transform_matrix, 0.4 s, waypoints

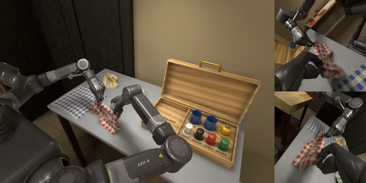R 452 -19 96, 0 0 -100, 20 98 0, 0, tips 16 41 122, 24 56 125, 6 56 125, -10 43 56, -22 42 51. L 483 168 94, 0 0 -100, 20 98 0, 0, tips 16 -53 121, 23 -66 124, 6 -61 123, -10 -43 56, -22 -42 51. Base. Camera 0 -440 724, 66 43 -62, 54 -84 -1
right matrix: -0.979 0.204 0.001 0.452 0.204 0.979 0.001 -0.019 -0.001 0.002 -1.000 0.096; gripper: 0.000; thumb: 0.016 0.041 0.122; index: 0.024 0.056 0.125; middle: 0.006 0.056 0.125; ring: -0.010 0.043 0.056; little: -0.022 0.042 0.051
left matrix: -0.979 0.201 0.004 0.483 0.201 0.979 0.000 0.168 -0.004 0.001 -1.000 0.094; gripper: 0.000; thumb: 0.016 -0.053 0.121; index: 0.023 -0.066 0.124; middle: 0.006 -0.061 0.123; ring: -0.010 -0.043 0.056; little: -0.022 -0.042 0.051
base: 0.000 0.000 0.000

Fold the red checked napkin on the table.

right matrix: -0.979 0.203 0.000 0.435 0.203 0.979 0.001 -0.015 0.000 0.001 -1.000 0.135; thumb: 0.016 0.050 0.119; index: 0.022 0.051 0.123; middle: 0.006 0.051 0.123
left matrix: -0.979 0.202 0.003 0.465 0.202 0.979 0.000 0.172 -0.003 0.000 -1.000 0.134; thumb: 0.016 -0.057 0.119; index: 0.023 -0.063 0.124; middle: 0.006 -0.060 0.123; ring: -0.011 -0.042 0.056; little: -0.021 -0.042 0.051
